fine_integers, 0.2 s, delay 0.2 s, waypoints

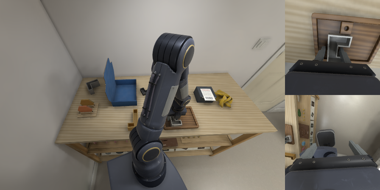R 398 -200 1263, 0 0 -100, 0 -100 0, 110. L 315 334 901, 0 1 -100, 95 -31 0, 47. Base. Head 69 50. Camera 0 72 1569, 23 60 -77, 93 -36 0
39836,-19979,126312,31412,-17,-29,11000,31539,33447,90084,-25401,-18394,-101,4684,0,0,0,12021,8716

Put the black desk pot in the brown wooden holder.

39818,-19921,126326,31415,-17,-14,11000,30677,37388,93715,-25500,-18334,47,8684,33,9,-12,12018,8715
